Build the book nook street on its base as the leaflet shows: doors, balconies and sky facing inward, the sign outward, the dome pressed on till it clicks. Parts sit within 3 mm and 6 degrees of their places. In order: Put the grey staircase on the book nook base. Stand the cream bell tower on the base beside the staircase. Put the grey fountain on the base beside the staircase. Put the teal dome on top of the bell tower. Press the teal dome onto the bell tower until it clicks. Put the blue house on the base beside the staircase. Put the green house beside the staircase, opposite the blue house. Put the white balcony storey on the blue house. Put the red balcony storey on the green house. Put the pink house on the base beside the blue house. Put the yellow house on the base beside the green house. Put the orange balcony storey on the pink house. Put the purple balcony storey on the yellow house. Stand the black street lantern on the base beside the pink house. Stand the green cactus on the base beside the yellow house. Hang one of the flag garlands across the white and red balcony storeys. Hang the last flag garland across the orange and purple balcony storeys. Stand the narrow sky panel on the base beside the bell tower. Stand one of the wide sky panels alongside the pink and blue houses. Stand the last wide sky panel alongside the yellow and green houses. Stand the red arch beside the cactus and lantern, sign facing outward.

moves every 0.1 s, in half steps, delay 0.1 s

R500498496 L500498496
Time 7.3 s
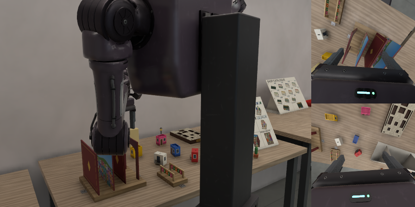C511 R532550584500600500565500576110e582448538 L464575500500600500435500424110e468553415

E509500
E533502
E566503
E599505
E621506
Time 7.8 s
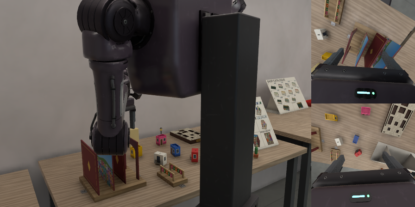C511 R531550584500600500565500576110e582448538 L464575499500600500435500424110e468553415

L500500498 E629507
E622506
E600505
E566503
hold
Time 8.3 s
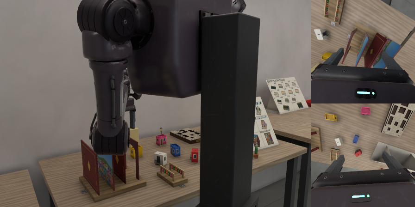C511 R531550584500600500565500576110e582448538 L464575500500600500435500424110e468553415

hold
hold
hold
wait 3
L499498498501500502500
L493496504504502505500
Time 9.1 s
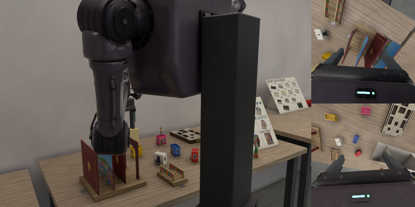C511 R531550584500600500565500576110e582448538 L464575500500600500435500424110e468553415

L482494510508506509500
L473490518510510515500
L464486525514512522500
L456480535519516529500
L450474543522520532500
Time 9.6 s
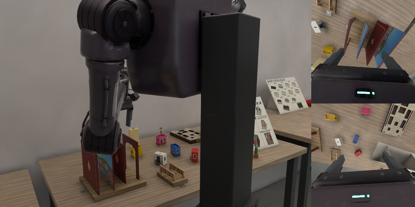C511 R531550584500600500565500576110e582448538 L457573505486598510430497429110e462552415

L445468547524526535500
L443462551525530539500
L445458552526534540500
L447454552525538542500
L452454549522542542500
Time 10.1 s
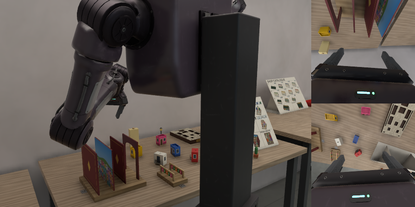C511 R531550584500600500565500576110e582448538 L442563520460583539416483449110e443546415

L455456543519546541500e414444491
L458462533514548541500e413434487
L457470521505550537500e414424482
L456480503499550533500e421418475
L450490487493546529500e428412467
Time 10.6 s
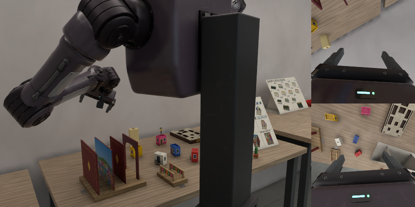C511 R531550584500600500565500576110e583448538 L428553530458559569414451490110e414524410

L442500468485542526500e437408459
L433506449478538521500e447408453
L428510430475532514500e456406445
L421512413470526507500e468406443
L418508397467518502500e478408440
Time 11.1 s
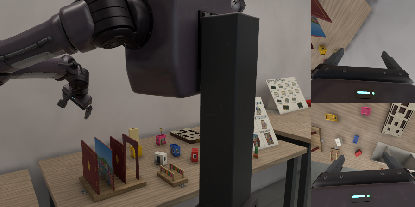C511 R531550584500600500565500576110e583448538 L412555517470565570425439525110e402504399

L421504386468510496500e488418437
L426498376467504492500e497430434
L438494371470500486500e508438435
Re493498504 L451490371472494482500e512444437
L465486375475490479500e516454445
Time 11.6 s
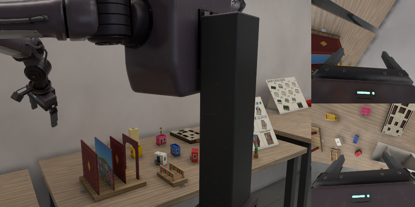C511 R531550584500600500565500576110e583448538 L392555485480585549423455546110e400482379

L479484382478490477500e519466448
L490482393482488476500e521474448
L501484405486488475500e521484453
L510484418489488475500e520488459
L514484430492488478500e518490466
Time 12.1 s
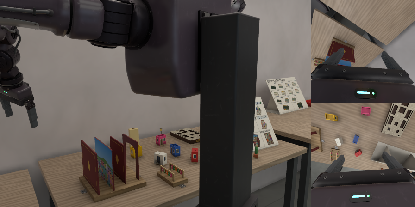C511 R531550583500600500565500576110e582448538 L389550455496594533411482543110e406474362

L516486442494490481500e516500473
L515486456496492483500e512500480
L514490467497494487500e508500488
L512492477499496490500e508496491
L508496485499498493500e503494497
